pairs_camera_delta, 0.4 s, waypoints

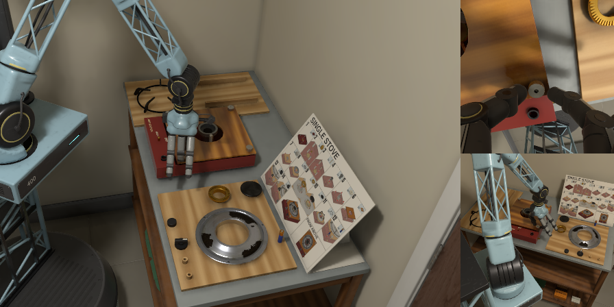R -162 -7 1732, -8 75 65, -1 65 -76, 28, tips 0 -27 176, 30 124 157, 0 24 178, -30 118 163. Base. Camera 1247, 8 -75 -65

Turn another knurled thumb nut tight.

position x=+1 y=+0 z=+0 rotation rx=+3.7 ry=-35.3 rz=-30.2 thumb thumb_x=+0 thumb_y=+0 thumb_z=+0 index index_x=+0 index_y=+0 index_z=+0 middle middle_x=+0 middle_y=+0 middle_z=+0 ring ring_x=+0 ring_y=+7 ring_z=-7
